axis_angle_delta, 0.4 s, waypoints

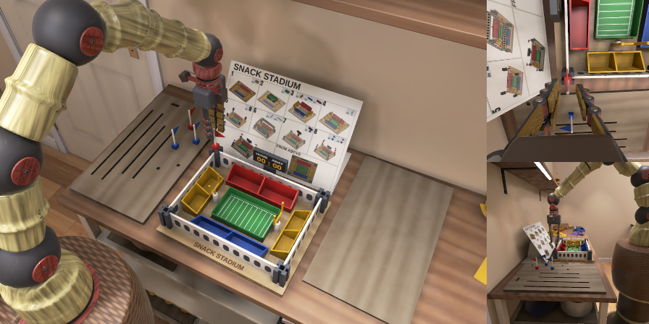R 631 -22 173, 1 0 -100, -100 -4 -1, 29. Base. Camera -91 -569 1085, 55 34 -76, 51 -86 -1

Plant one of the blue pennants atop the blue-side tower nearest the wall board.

position: -0.3 3.7 5.1; rotation: 0.00 0.01 1.00 21.2; gripper: 3.3
